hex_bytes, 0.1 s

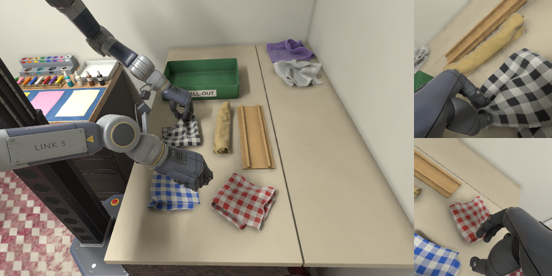R -76 514 384, -1 99 10, 100 1 2, 32, tips 15 23 125, 24 70 126, 6 70 125, -10 41 66, -22 40 59. L -130 615 748, 1 100 0, -100 1 8, 0, tips 14 -34 125, 23 -48 125, 6 -50 125, -10 -43 56, -22 -42 51. Base. Camera 641, -5 70 72, 100 7 0

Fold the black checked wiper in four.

800800800800800800AA68008008008008008008008008008008008008008008008058047E7800800800FFF800800800800800800800800800800800800800800800800800800
